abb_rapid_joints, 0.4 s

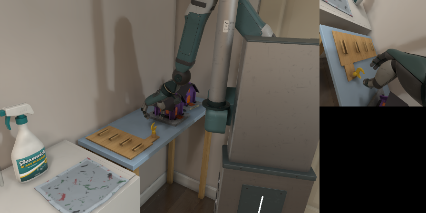R joints -76 33 136 -27 -24, 162 428 93, 25 1 -97, -9 100 -1, 44, tips 15 17 124, 21 76 125, 4 77 125. Torso joints 690. Base. Camera -836 202 582, 90 18 -40, 21 -98 2
MoveAbsJ [-76.5,32.7,135.9,-27.5,-23.9], vmax, fine, tool0;
g_MoveTo 44.1;
Set_thumb [15.1,17.1,124.1];
Set_index [21.0,75.9,125.2];
Set_middle [3.7,76.6,125.0];
Set_torso [690.3];
Set_base [0.0,0.0,0.0];

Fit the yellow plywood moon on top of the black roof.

MoveAbsJ [-76.9,34.3,135.6,-29.0,-22.9], vmax, fine, tool0;
g_MoveTo 44.3;
Set_thumb [15.3,17.7,124.5];
Set_index [21.0,75.4,125.2];
Set_middle [3.6,76.9,125.0];
